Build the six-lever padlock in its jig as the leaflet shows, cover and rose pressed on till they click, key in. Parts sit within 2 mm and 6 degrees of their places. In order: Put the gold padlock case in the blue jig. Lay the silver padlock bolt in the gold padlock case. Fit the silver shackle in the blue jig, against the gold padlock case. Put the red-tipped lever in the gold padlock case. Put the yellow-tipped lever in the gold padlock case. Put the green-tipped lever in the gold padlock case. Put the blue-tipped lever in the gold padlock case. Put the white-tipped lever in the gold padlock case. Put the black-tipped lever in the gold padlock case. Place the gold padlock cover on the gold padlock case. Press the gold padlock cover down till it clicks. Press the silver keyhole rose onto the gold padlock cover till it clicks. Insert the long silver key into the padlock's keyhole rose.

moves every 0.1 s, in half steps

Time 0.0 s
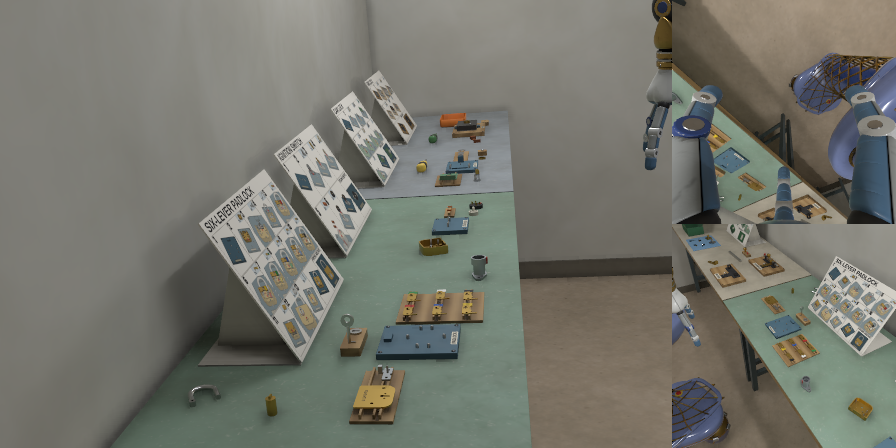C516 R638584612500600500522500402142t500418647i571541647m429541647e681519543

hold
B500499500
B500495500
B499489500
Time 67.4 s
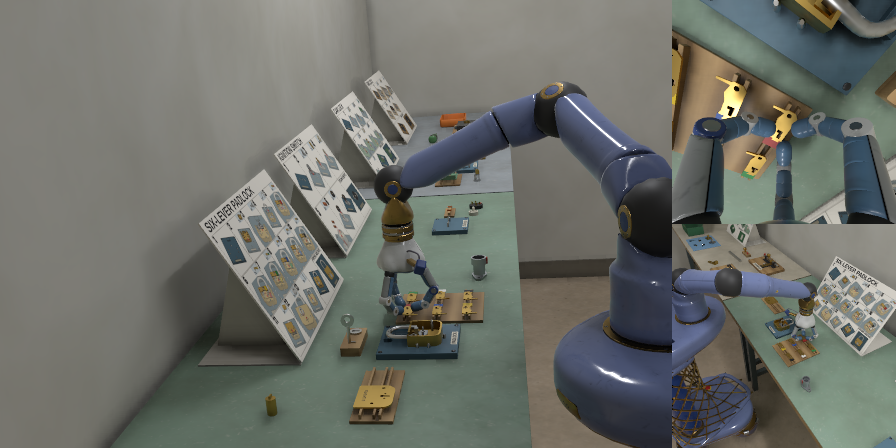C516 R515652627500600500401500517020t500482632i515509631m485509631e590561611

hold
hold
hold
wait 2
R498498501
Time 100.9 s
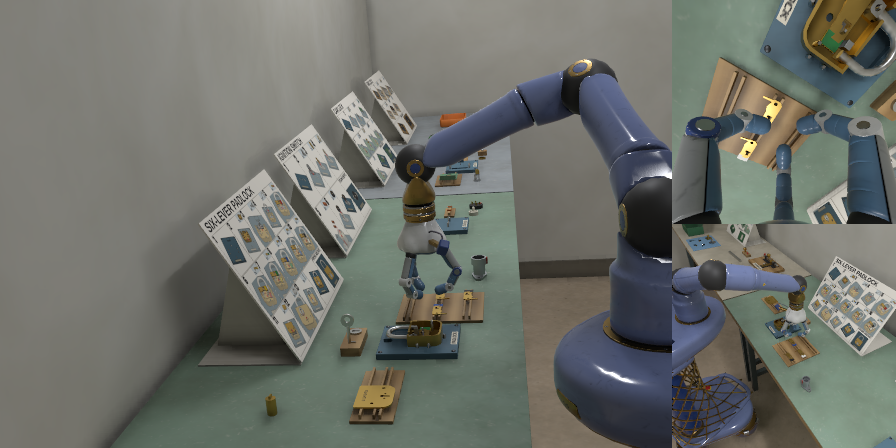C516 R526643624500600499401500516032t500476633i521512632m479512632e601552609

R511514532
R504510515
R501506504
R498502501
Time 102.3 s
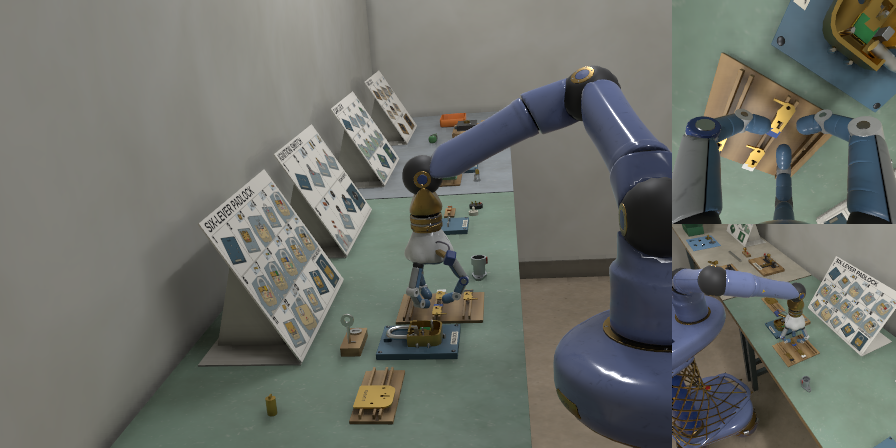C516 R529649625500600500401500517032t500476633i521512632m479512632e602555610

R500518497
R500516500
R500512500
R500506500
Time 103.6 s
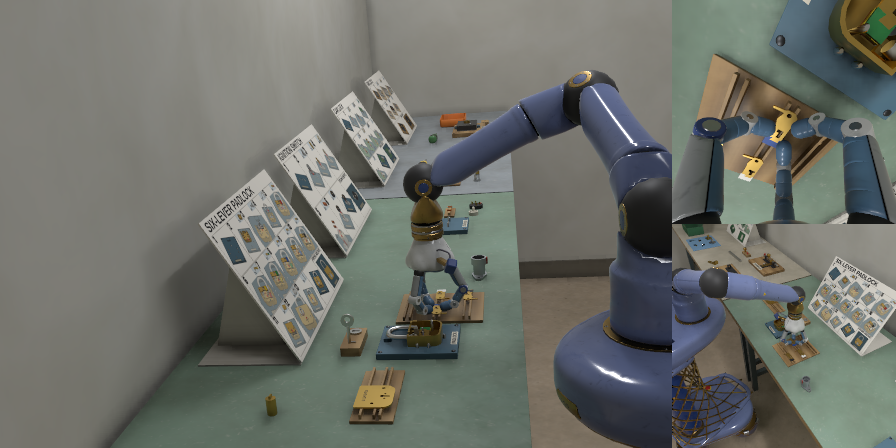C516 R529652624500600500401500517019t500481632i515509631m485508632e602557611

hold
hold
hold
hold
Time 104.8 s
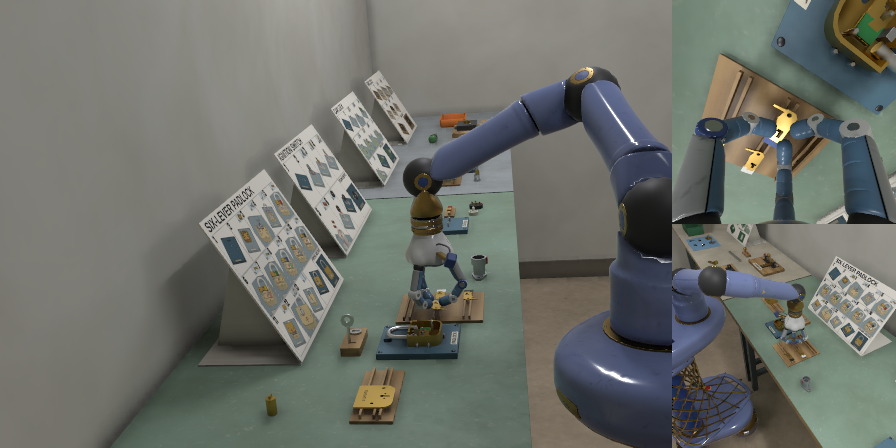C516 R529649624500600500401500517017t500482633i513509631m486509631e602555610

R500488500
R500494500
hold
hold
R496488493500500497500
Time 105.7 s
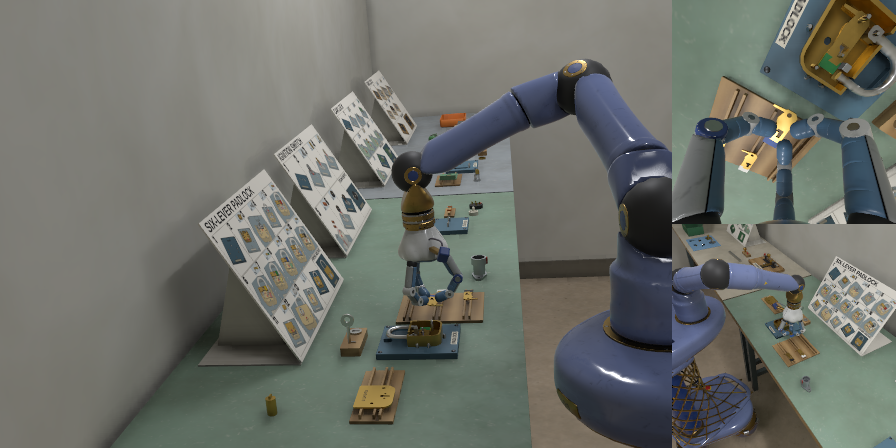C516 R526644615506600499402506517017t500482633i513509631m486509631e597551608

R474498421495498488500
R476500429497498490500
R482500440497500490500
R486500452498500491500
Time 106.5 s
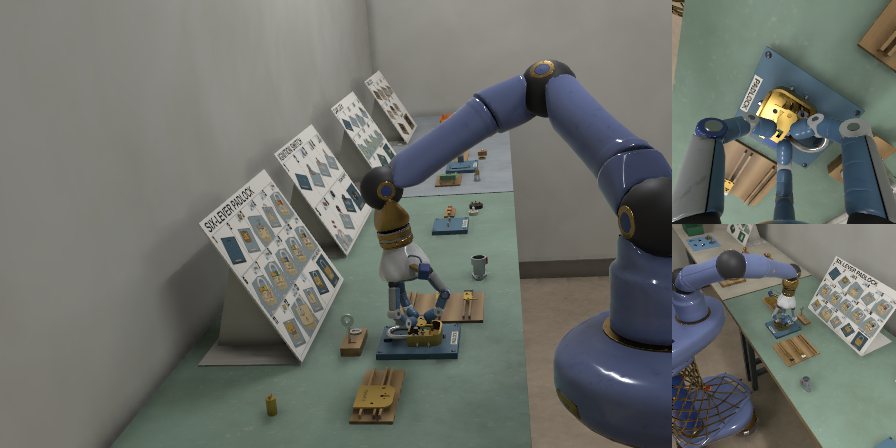C516 R520645594517598496403518516017t500482633i513509631m486509631e583550605

hold
R500500500
hold
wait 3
R503504497
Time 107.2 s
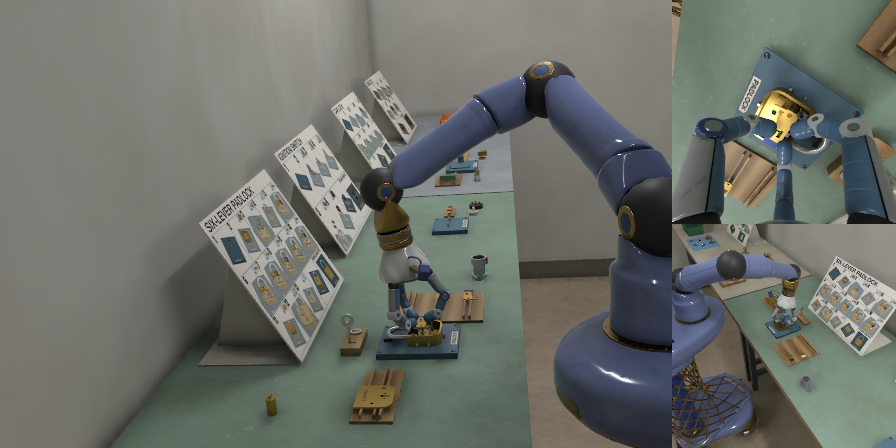C516 R520645593517598496403518516017t500482633i513509631m486509631e583550605

R503510495
R502510496
R500506500
R500506500
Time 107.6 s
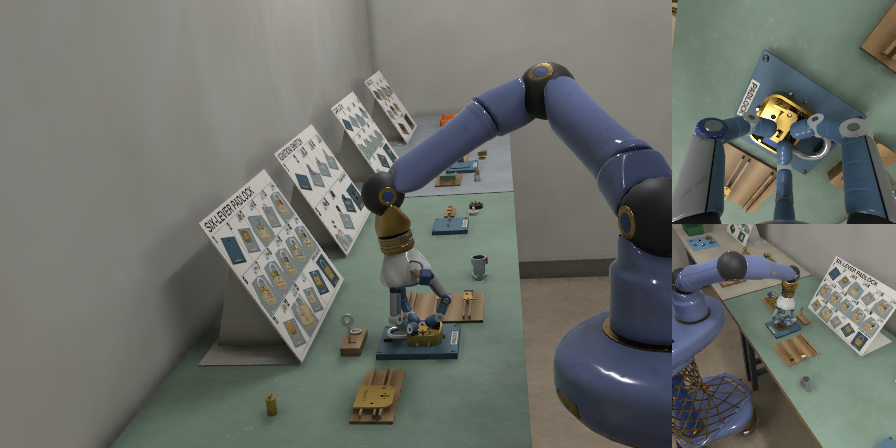C516 R520647593517598496403518516017t500482633i513509631m486509631e582551605

R500506500
hold
hold
Rt500502499i499499500
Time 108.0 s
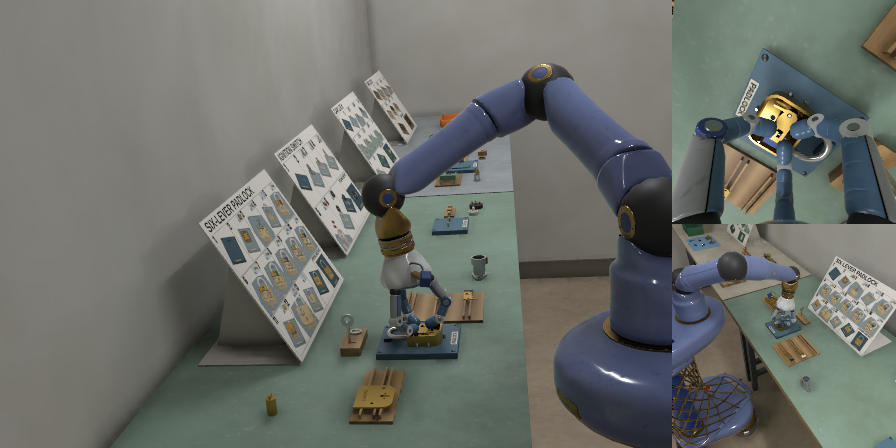C516 R520648593517598496403518516017t500482633i513509631m486509631e582551605

Rt500500499i501500500m499500500
Rt500497500i505502501m495502501
Rt500494500i507503501m493503501
Ri508504501
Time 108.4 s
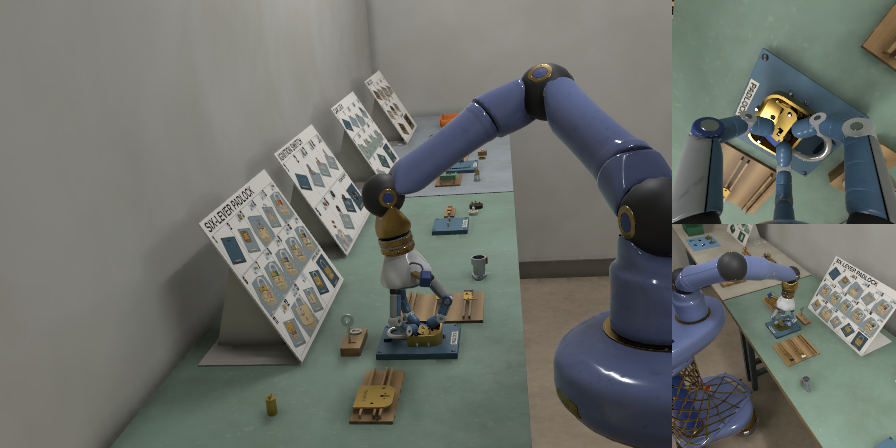C516 R521648593517598496403517516024t500479633i516510631m482510632e582551605

Rt500496500i507503502m495503501
Ri507503502m496503501
Ri506503503
R500500500m497502501
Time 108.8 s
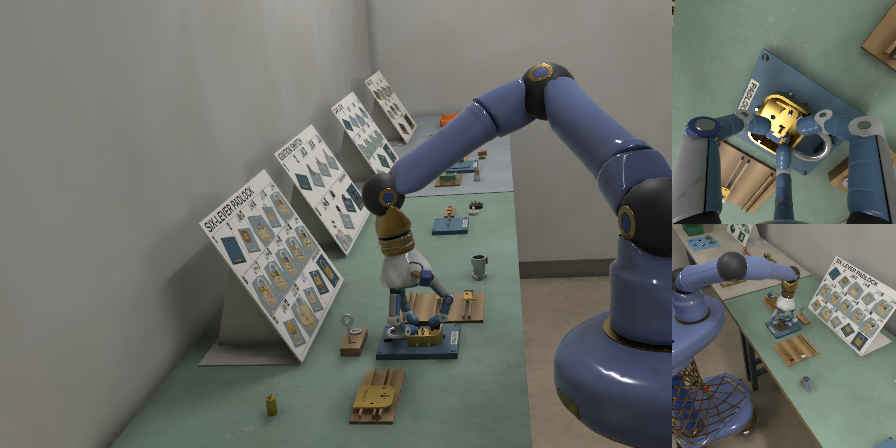C516 R520647593517598496403517516032t500476633i521512631m479512632e582551605

hold
R500500500
Rm499501501
R500496500i502501502
R500486500m500501501
R498474501500500503500i500500501m501500500
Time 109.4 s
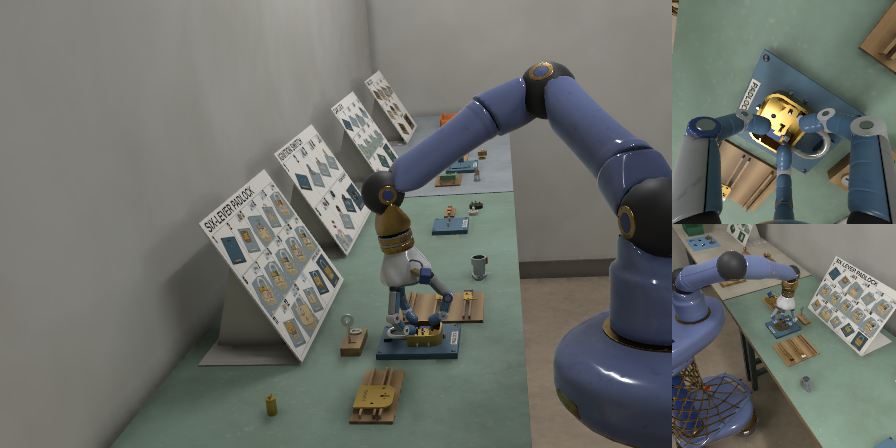C516 R520646593517598496403517516036t500476633i524513634m477513633e583550605

R498470510504500515500i498499499m502499500
R495472519506500526500
R495482519506500523500i498499499
R497492513503500513500i498499499
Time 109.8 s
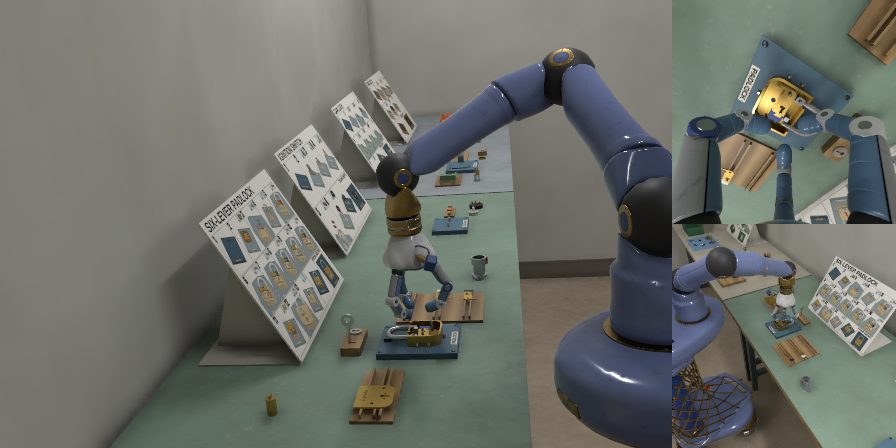C516 R519641596503600500401503516033t500476633i522512633m479512633e591546604

R497496505501500507500
R500498503
hold
hold
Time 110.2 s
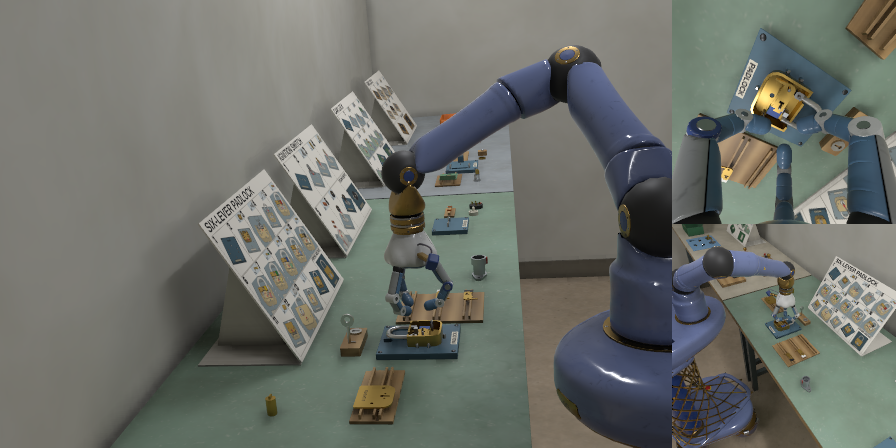C516 R519640597500600500401500516032t500476633i521512633m479512633e593545604

R504502517
R510502541
R519504570
R524506595
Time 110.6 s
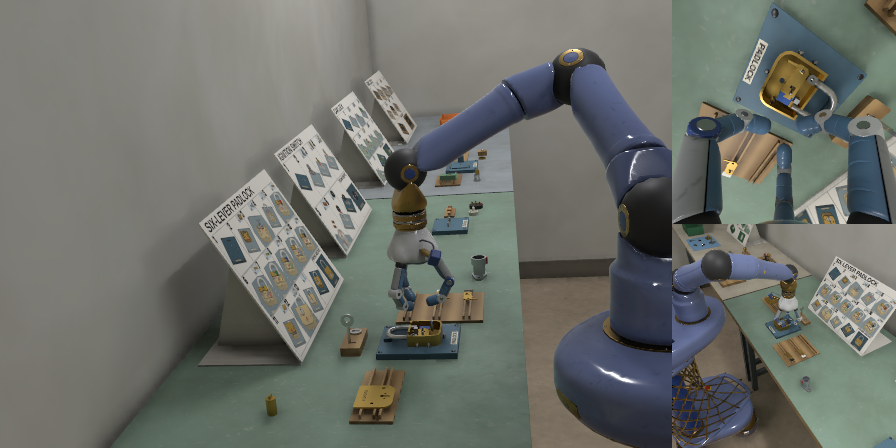C516 R521641606500600500401500516032t500476633i521512633m479512633e596547606

R528508612
R531510619
R530510615502502499500
R527510602
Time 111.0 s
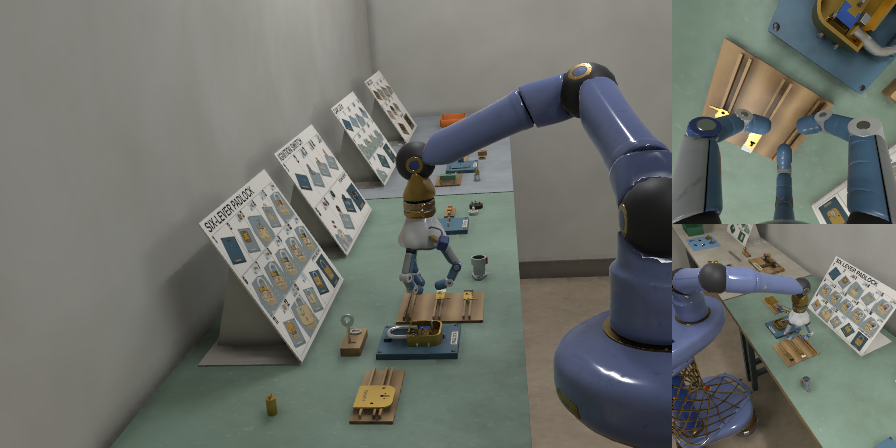C516 R527642631500600499401500517032t500476633i521512632m479512633e601554610

R522512583
R515512563
R509510539
R505508519
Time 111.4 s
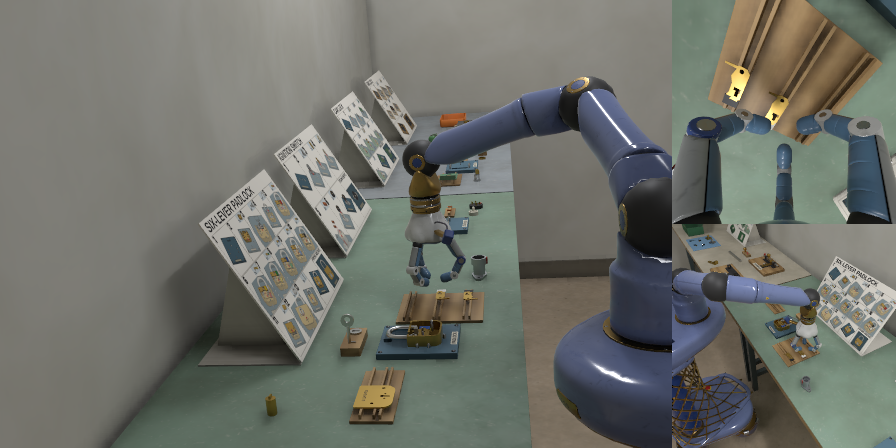C516 R531645645500600499401500517032t500476633i521512632m479512633e601560612

R501504507
R500502503
hold
hold
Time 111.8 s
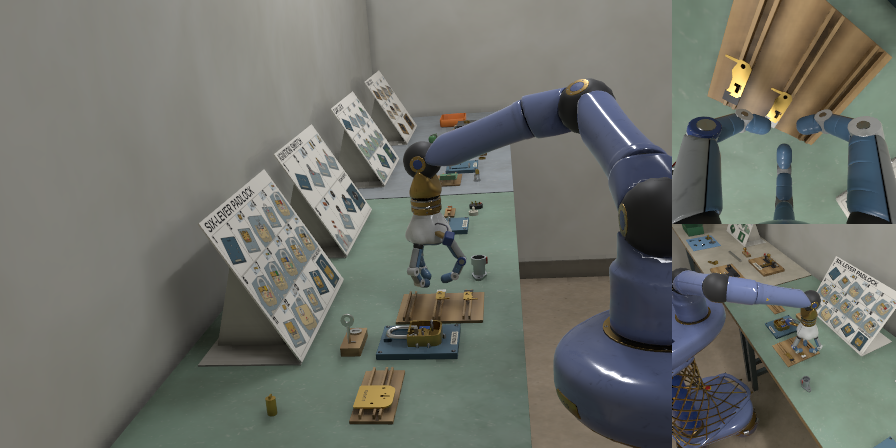C516 R531646646500600500401500517032t500476633i521512632m479512633e601560612

hold
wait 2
R505504493
R510510487
R510514490
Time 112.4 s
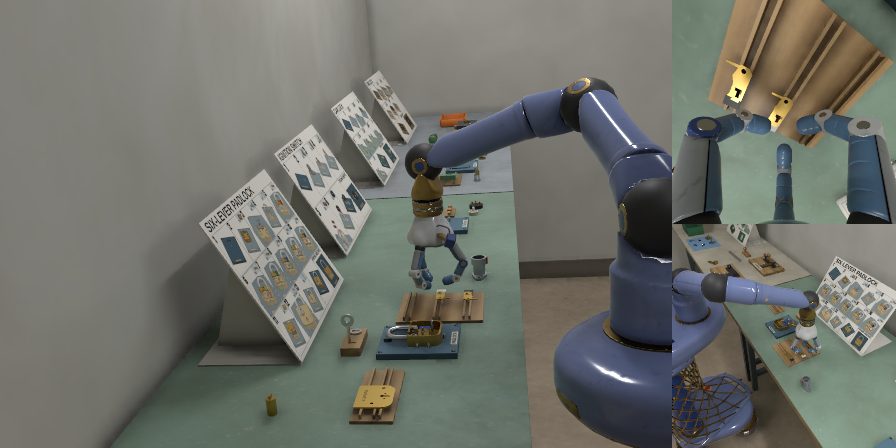C516 R532647645500600500401500517032t500476633i521512632m479512633e602560612

R505516493
R502518496
R502518499
R500514500
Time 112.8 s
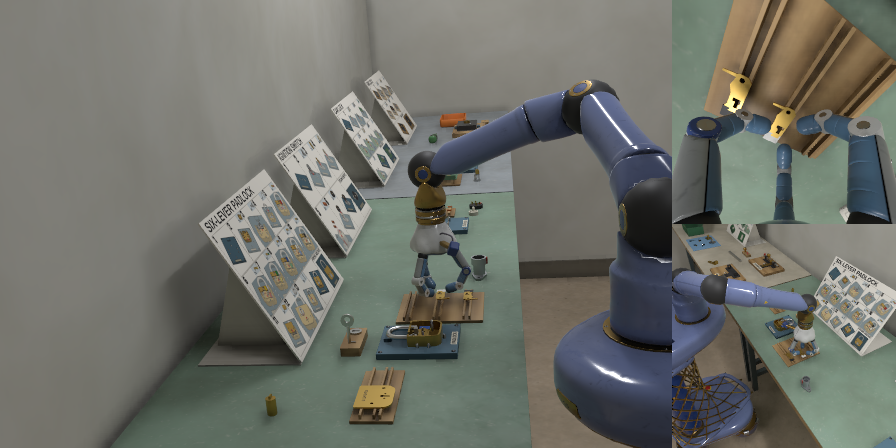C516 R533650644500600500401500517032t500476633i521512632m479512633e603561613

R500510500
hold
hold
R500500500t500502500i498499500m503498500
Rt500508500i493496500m508495500
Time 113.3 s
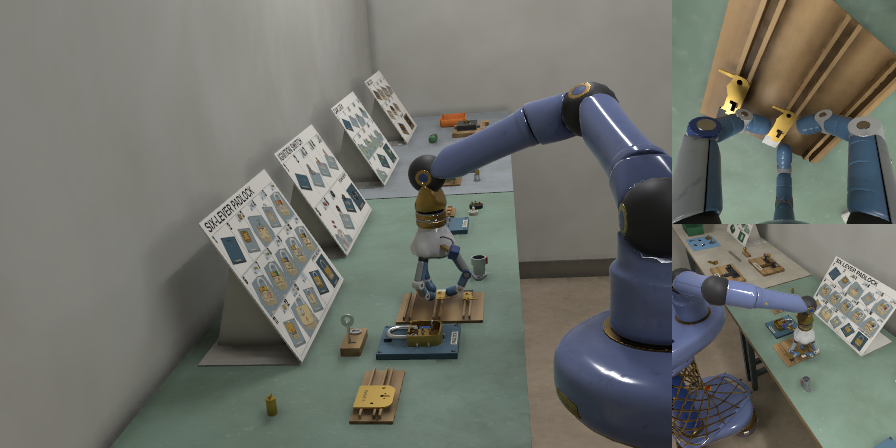C516 R533652644500600500401500517031t500476633i520512632m480512633e602562613

Rt500511500i490494500m510494499
Rt500500499i499499499m502499498
Rt500500498i499499498m501499497
Rt500499498m500499498
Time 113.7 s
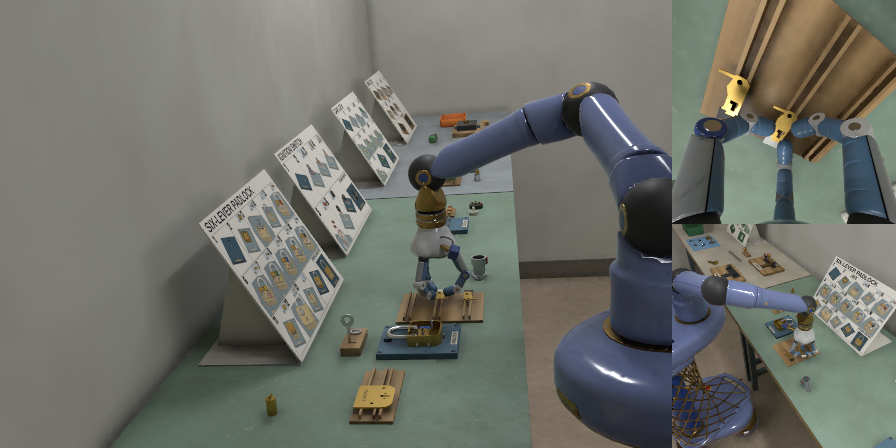C516 R533652644500600500401500517020t500480632i515509632m486509632e602562613

Rt500503499i497498499m503498499
Rt500503500
hold
hold
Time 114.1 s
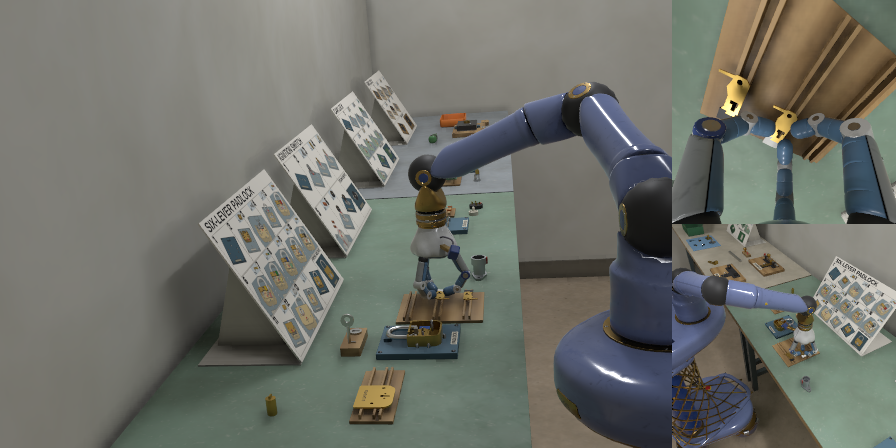C516 R533652644500600500401500517018t500481632i514509632m487509632e602562613

hold
hold
R500498500
hold
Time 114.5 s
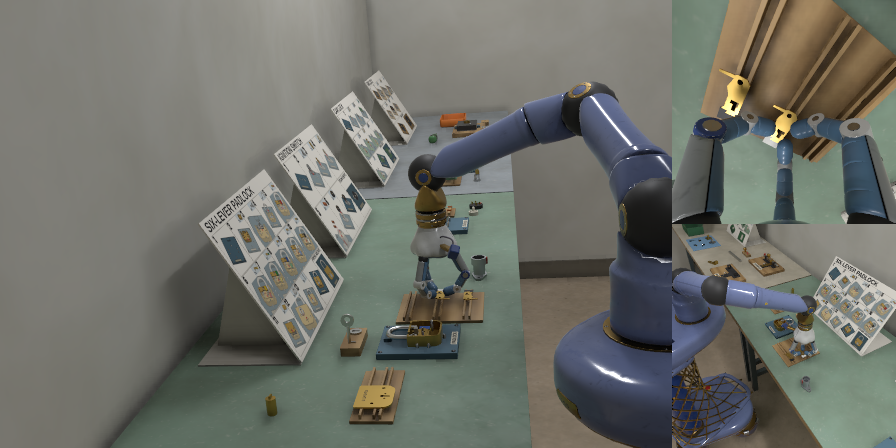C516 R533652644500600500401500517017t500481633i514509632m487509632e602562613

R500498500
hold
R500494500
R500488500
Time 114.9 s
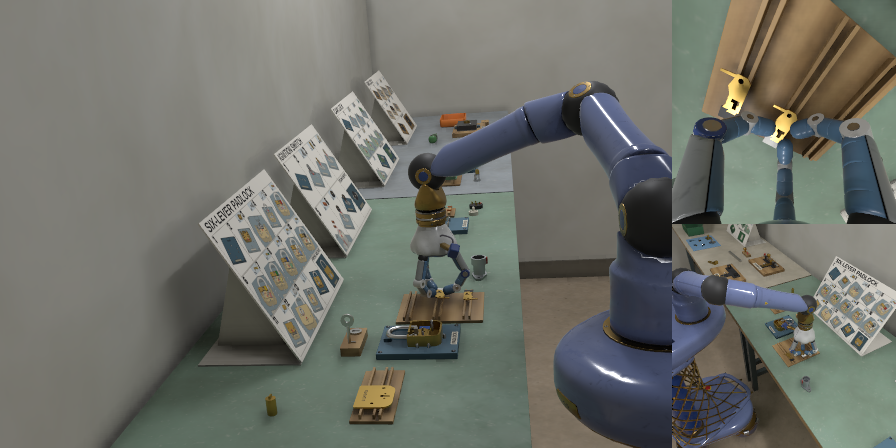C516 R533651644500600500401500517017t500481633i514509632m487509632e603562613

R500482500
R500484500
R500488500
hold
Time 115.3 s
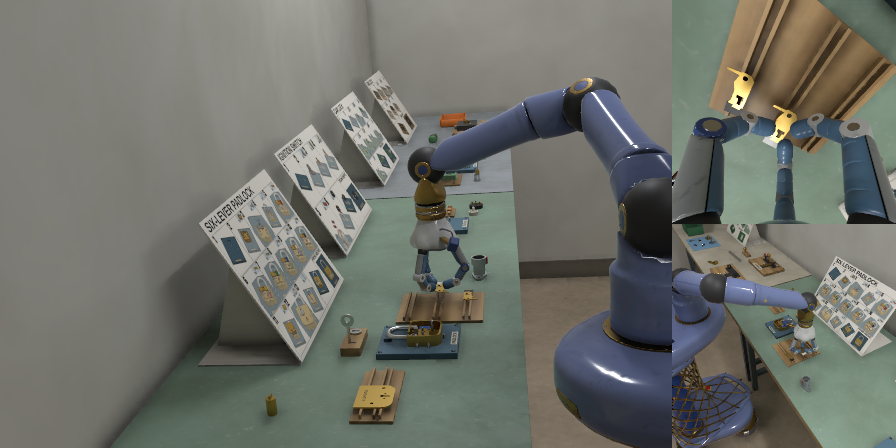C516 R533648644500600500401500517017t500481633i514509632m487509632e603560612

hold
hold
R497488490499500498500e502498499
R492476475499500496500
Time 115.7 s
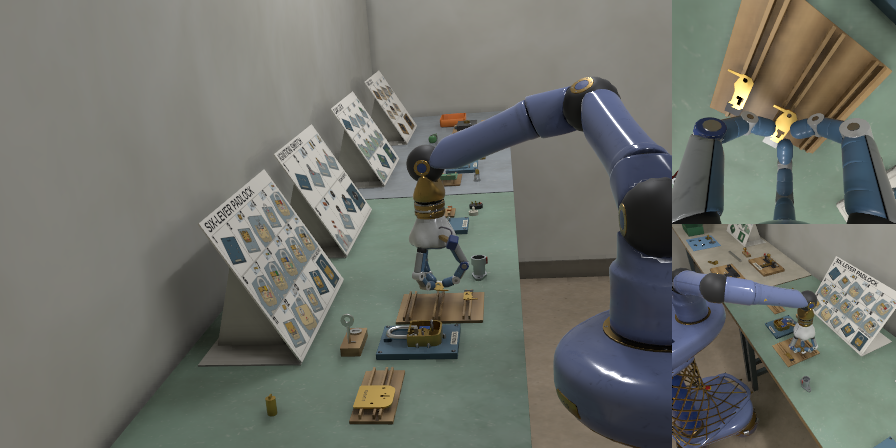C516 R532646642501600500401501517017t500481633i514509632m487509632e603560612

R485480445499500496500
R476490414499500493500
R472494394498500491500
R470498385497498490500
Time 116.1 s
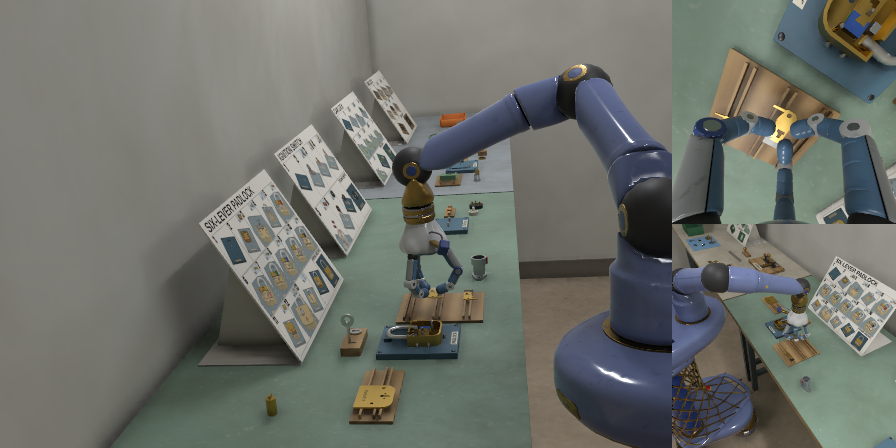C516 R527644623506600499402506517017t500481633i513509632m488509632e599554610

R471500389497498490500
R473498398495500491500
R477498413496500493500
R481498427498500494500
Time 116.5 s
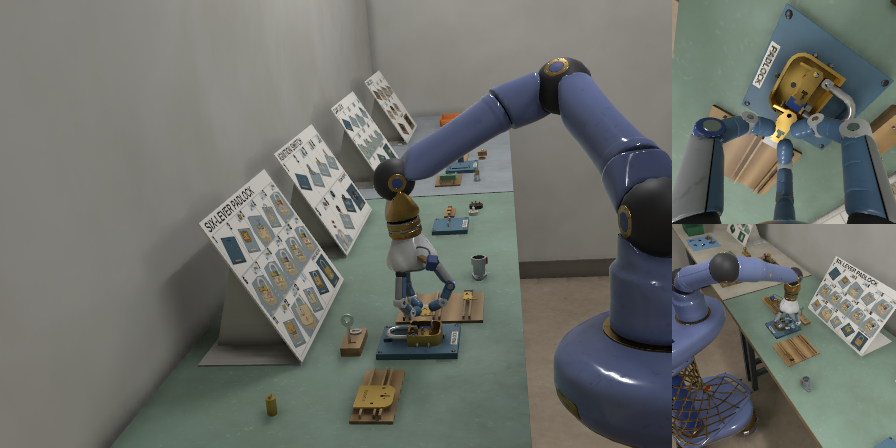C516 R522644602513599498402513516017t500481633i513509632m488509632e590550606

R484500443496500495500
R487500456497500497500
R493504472
R499506486499500498500
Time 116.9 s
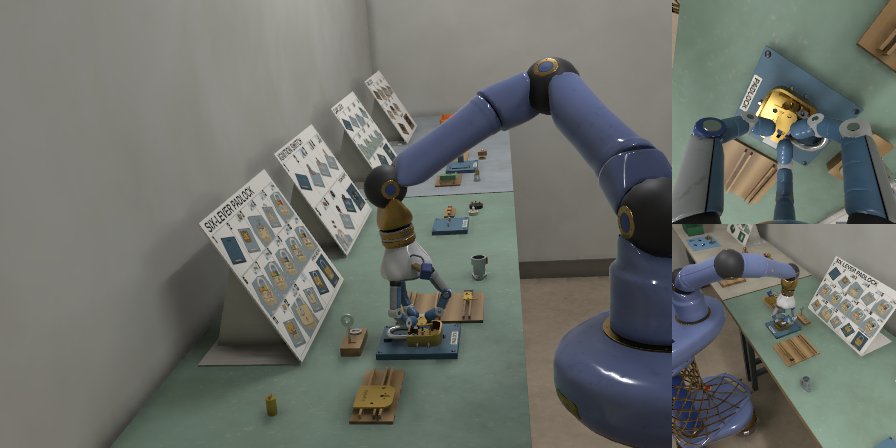C516 R520645594515599497402515516017t500481633i513509632m488509632e584549605

R501504494
hold
hold
hold
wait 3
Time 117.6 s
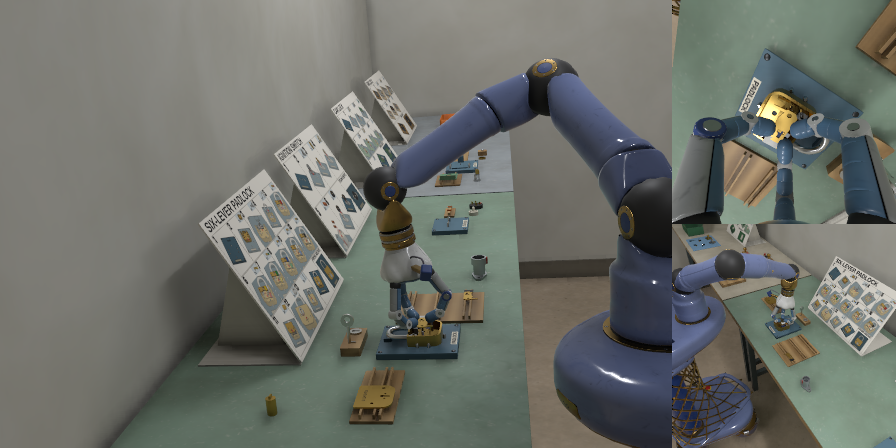C516 R520645593515599497403516516017t500481633i513509632m488509632e584550605

R499506498
R500510497
R500510497
R500506500
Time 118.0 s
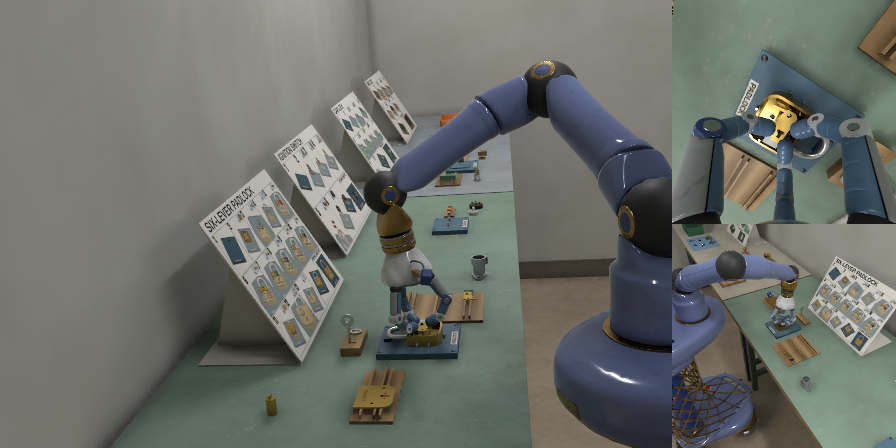C516 R520647593515599497403516516017t500481633i513509632m488509632e583550605

R500506500
R500504500
R500502500
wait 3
Rt500501499i501500500m498499500
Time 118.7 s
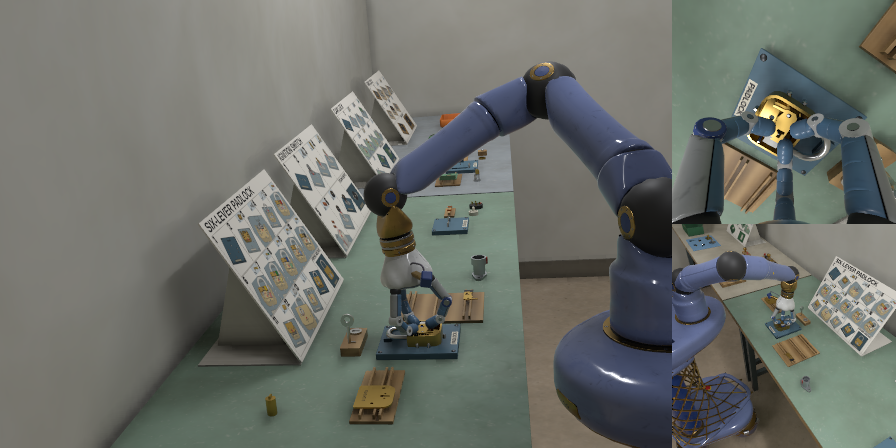C516 R520648593515599497403516516017t500481633i513508631m488509632e583551605

Rt500497500i505502501m495502501
Rt500495500i507503501m492503501
Ri507503501m492504501
Ri506503501m495502500
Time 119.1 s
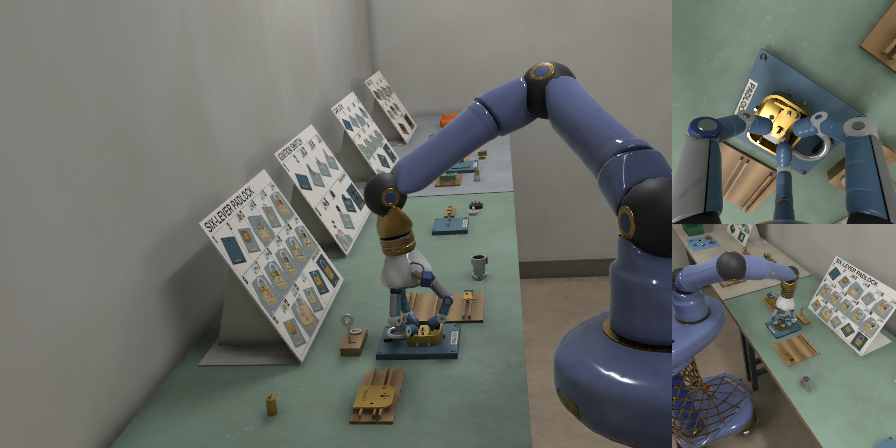C516 R520647593515599497403516516027t500477633i517510631m481511632e583551605

Ri505503502m498501500
Ri505503502
R500500500
hold
R500498500
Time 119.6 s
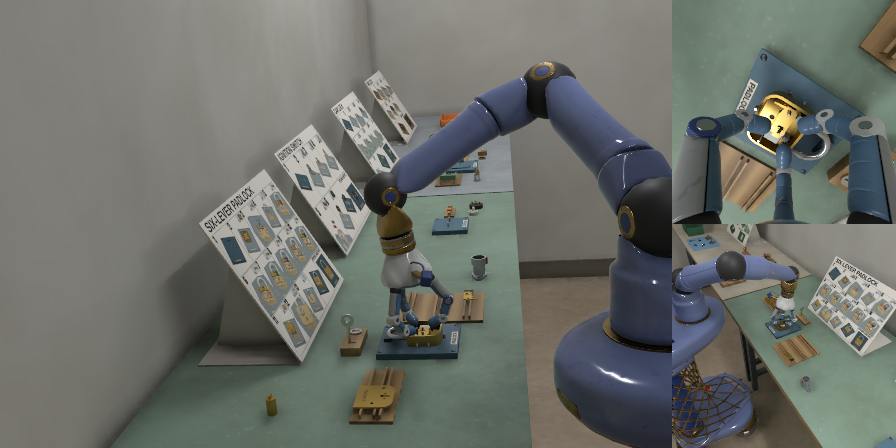C516 R520647593515599497403516516032t500476633i522512632m480512632e583551605

Ri502501502
R500496500
R500486500
R498474501500500503500i500500501
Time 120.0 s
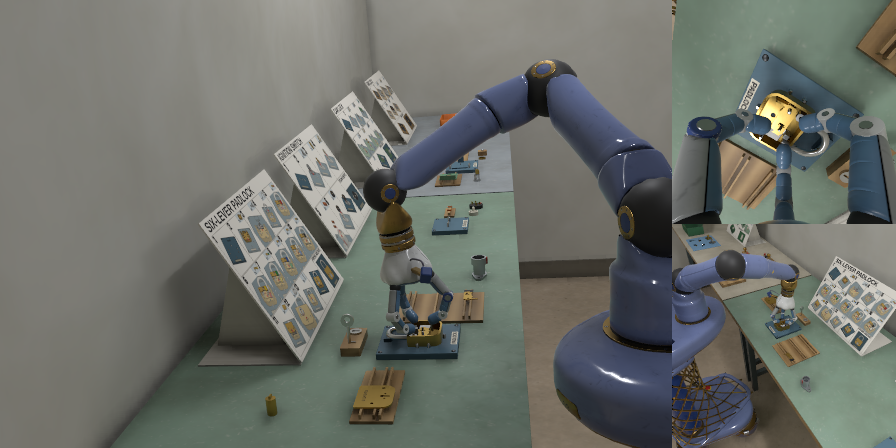C516 R520645593515599497403515516033t500476633i523513634m480512632e584550605

R498470510503500513500i498499499
R495472519506502523500
R495480519505502522500
R496492511502500512500
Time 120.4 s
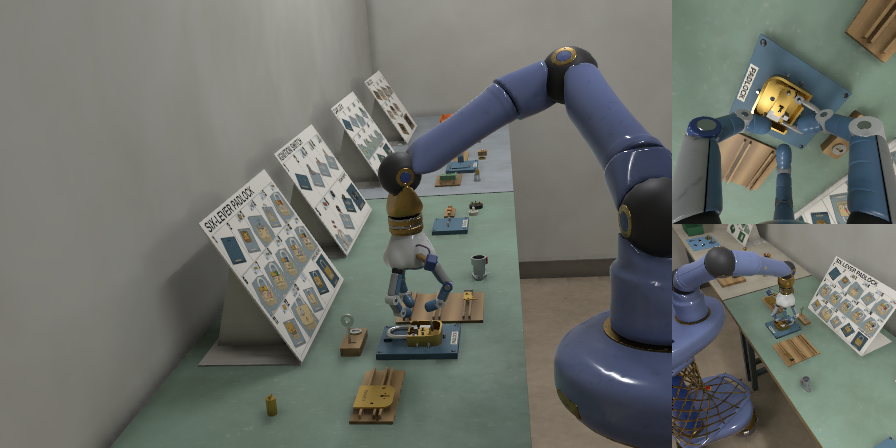C516 R519640596502600500402502517032t500476633i521512633m480512632e591545604

R497498505501498504500
R500498503500500503500
hold
R500500500500500500500
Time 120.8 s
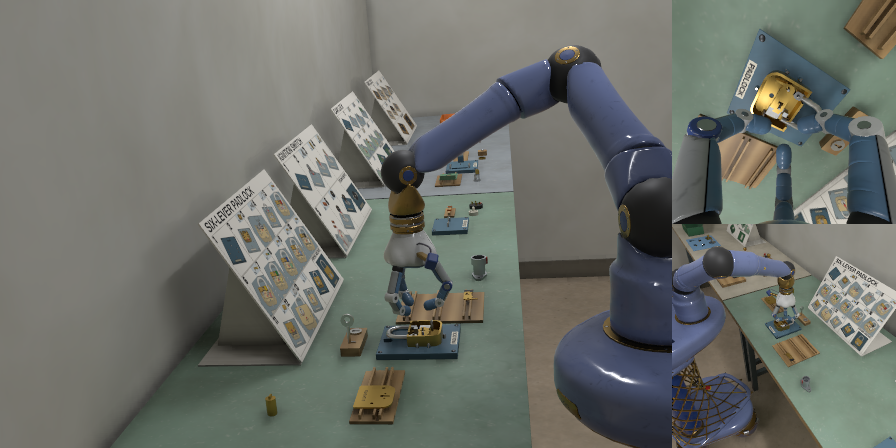C516 R519640597500600500401500517032t500476633i521512633m480512632e593545604

R501502502
R509502514
R517500530
R528502552
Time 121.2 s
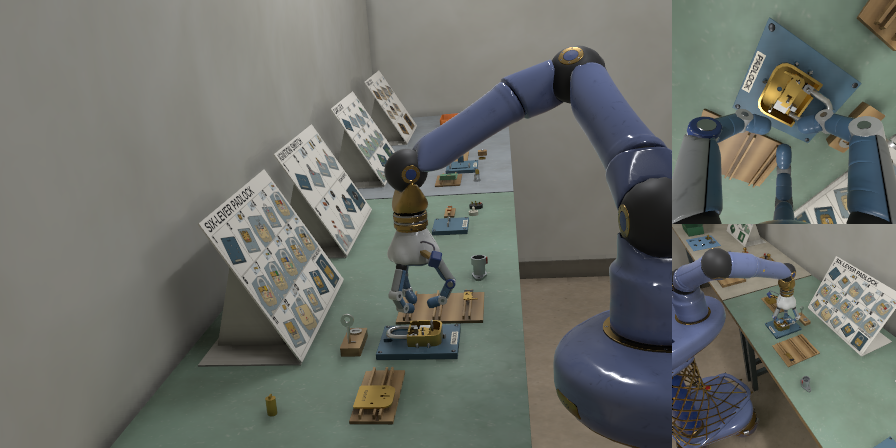C516 R521640602500600500401500517032t500476633i521512633m480512632e595546605

R539504572e546516514
R548506587
R555506598
R556508602
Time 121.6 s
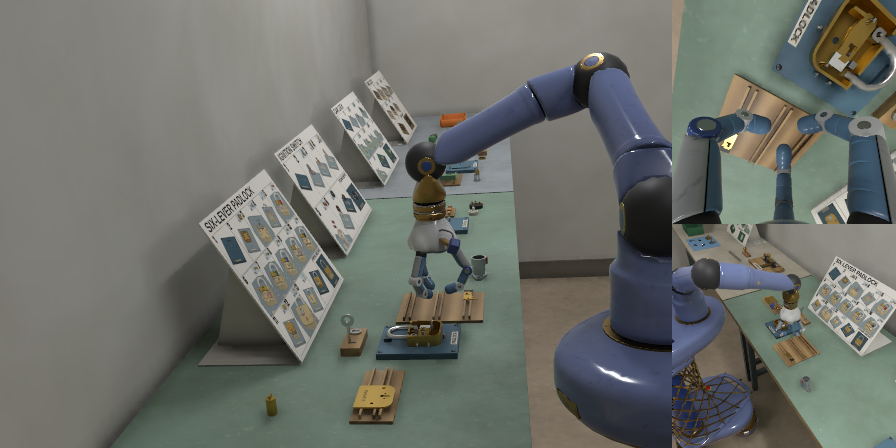C516 R530641619500600500401500517032t500476633i521512633m480512632e605550608

R555510598
R550510589
R542510577
R534510560
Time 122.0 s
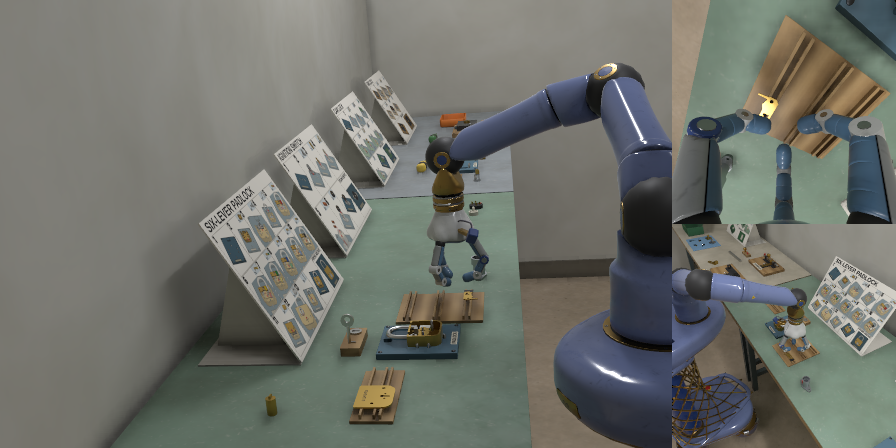C516 R542644640500600499401500517032t500476633i521512633m480512632e612555610

R524510545
R514510527
R507508512
R501504504
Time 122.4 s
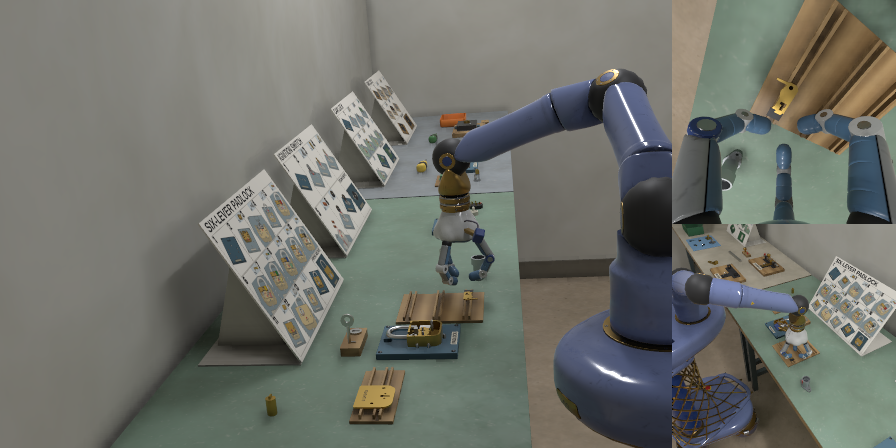C516 R545645645500600500401500517032t500476633i521512633m480512632e614557611

hold
R500500500
hold
hold
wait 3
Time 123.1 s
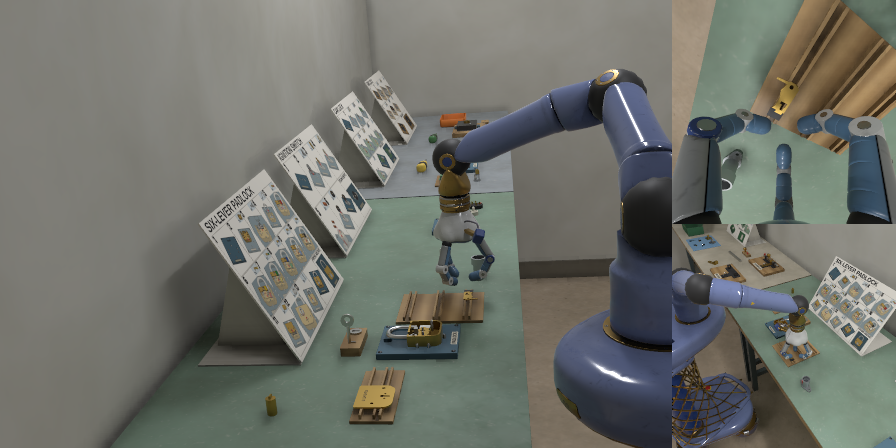C516 R545646645500600500401500517032t500476633i521512633m480512632e614558611

R501502486
R504506473
R505510475
R505514481
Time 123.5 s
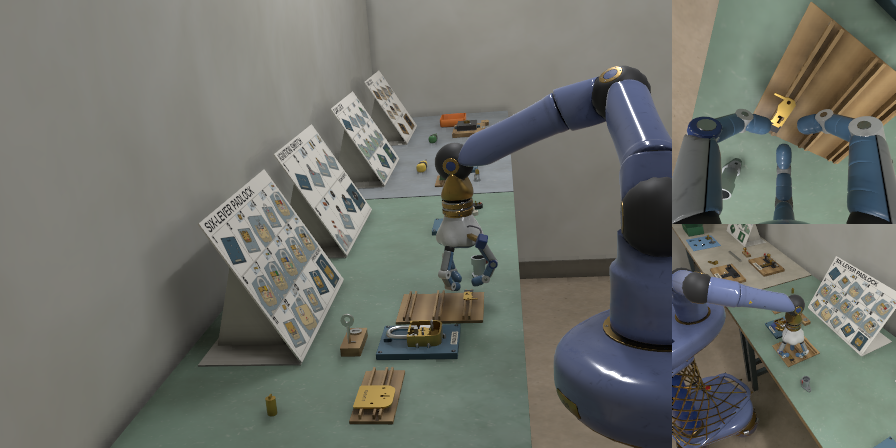C516 R546647641500600500401500517032t500476633i521512633m480512632e615556610

R501518489
R502518496
R500516500
R500512500
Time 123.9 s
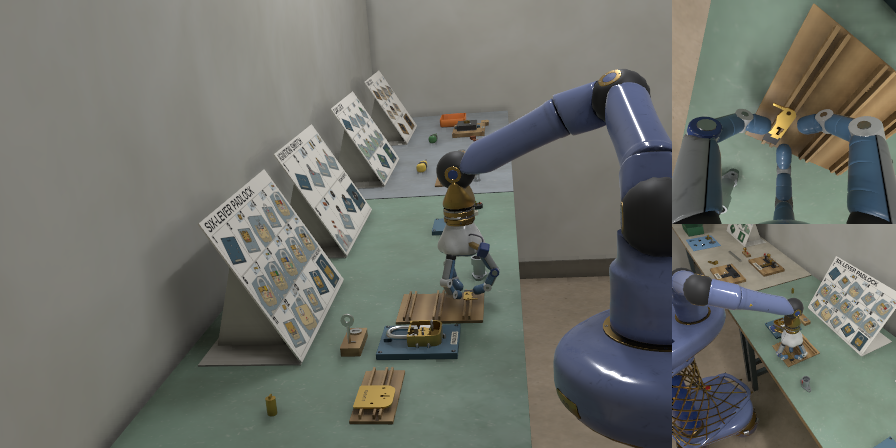C516 R546651640500600500401500517032t500476633i521512633m480512632e615558611

R499506498
hold
R500500500
Rt500503500i497498500m502499501
Rt500508500i492496500m507496501
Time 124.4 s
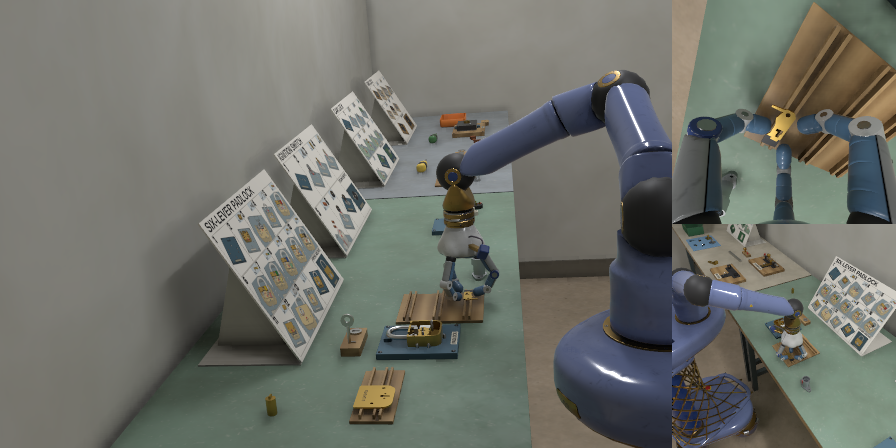C516 R546652640500600500401500517031t500477633i521512633m480512632e615558611

Rt500509500i492495500m508496500
Rt500501499i497498498m503498498
Rt500501498i499499498m501499498
Rt500503498i498499498m502499498
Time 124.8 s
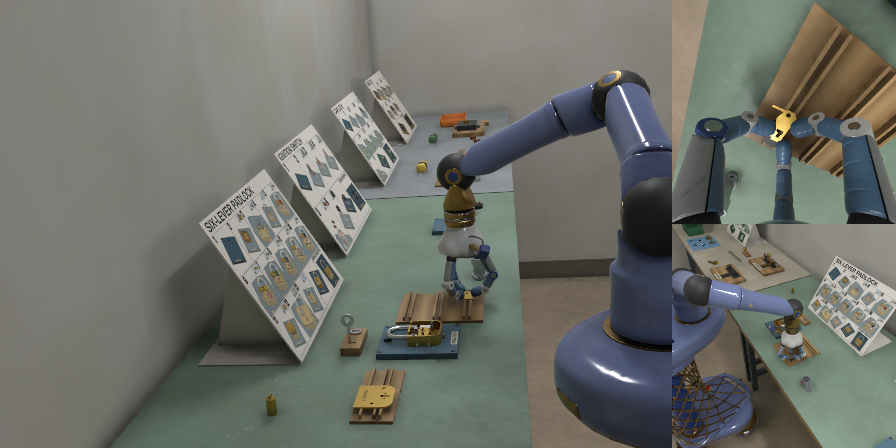C516 R546652640500600500401500517019t500481632i515508632m485508632e615558611

hold
hold
hold
hold
hold
